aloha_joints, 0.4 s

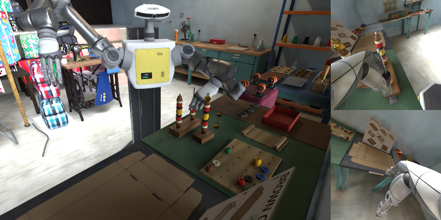R joints 29 147 -46 117 -33 34 162, 424 -473 1079, 0 0 -100, 100 0 0, 104, tips 9 -10 133, 25 112 135, 7 113 135, -11 113 131. L joints 41 43 -23 129 84 -86 26, 500 90 892, -31 -21 -93, -56 83 1, 11, tips 16 -31 122, 18 -71 123, 7 -47 75, -11 -44 67. Torso joints 582. Base. Camera 1252 -339 1305, -84 31 -44, 34 94 1
[0.719, 0.753, -0.394, 2.255, 1.473, -1.495, 0.448, 0.11, 0.016, -0.031, 0.122, 0.018, -0.071, 0.123, 0.007, -0.047, 0.075, -0.011, -0.044, 0.067, 0.514, 2.565, -0.801, 2.041, -0.568, 0.594, 2.833, 1.00, 0.009, -0.010, 0.133, 0.025, 0.112, 0.135, 0.007, 0.113, 0.135, -0.011, 0.113, 0.131, 0.582, 0.000, 0.000, 0.000]

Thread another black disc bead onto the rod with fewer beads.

[0.720, 0.753, -0.394, 2.257, 1.471, -1.496, 0.449, 0.10, 0.016, -0.032, 0.123, 0.018, -0.070, 0.123, 0.007, -0.047, 0.076, -0.011, -0.044, 0.067, 0.514, 2.565, -0.801, 2.041, -0.568, 0.594, 2.833, 1.00, 0.009, -0.010, 0.133, 0.025, 0.112, 0.135, 0.007, 0.113, 0.135, -0.011, 0.113, 0.131, 0.582, 0.000, 0.000, 0.000]
